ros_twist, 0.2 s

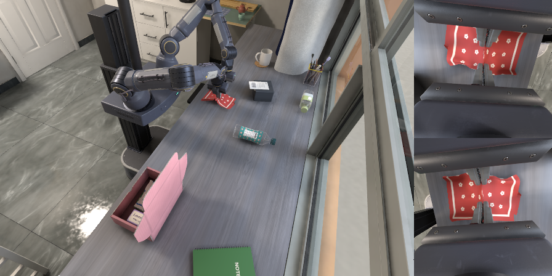R 411 148 41, 0 33 -95, 100 -1 0, 2. L 412 209 44, 0 -21 -98, -100 1 0, 2. Base. Camera 759 -885 891, -24 62 -75, 91 40 4

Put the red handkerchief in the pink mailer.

right_twist: {linear: {x: 0.001, y: 0.000, z: 0.194}, angular: {x: -0.01, y: 0.02, z: -0.02}}
right_gripper: {position: 0.001}
left_twist: {linear: {x: -0.001, y: -0.001, z: 0.196}, angular: {x: 0.00, y: 0.00, z: 0.00}}
left_gripper: {position: 0.001}
cmd_vel: {linear: {x: 0.000, y: 0.000}, angular: {z: 0.00}}
